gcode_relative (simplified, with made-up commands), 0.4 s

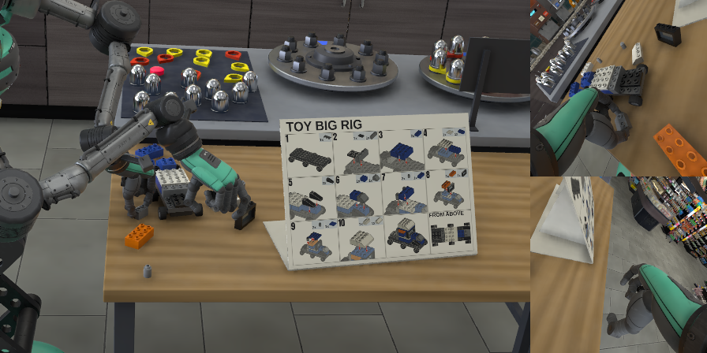R 502 -223 144, 1 0 -100, 94 -35 1, 39, tips 15 10 115, 15 84 116, 6 43 74, -10 41 66, -21 39 59. L 361 14 19, 0 0 -100, -63 -77 -1, 15, tips 16 -26 124, 15 -67 125, 6 -44 68, -9 -40 60, -20 -39 54. Base. Camera 350 -1650 969, 15 88 -46, 99 -12 8

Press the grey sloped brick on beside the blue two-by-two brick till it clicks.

T1 G91 G1 X0.0 Y0.0 Z0.0 A0.0 B0.0 C0.0 S39.0
T2 G91 G1 X3.8 Y10.0 Z28.4 A-0.1 B0.6 C-5.1 S0.2
T2 M100 (middle) 0.0 0.0 -1.4
T2 M100 (ring) 0.5 -0.8 -1.0
T2 M100 (little) -0.6 -1.1 -2.2
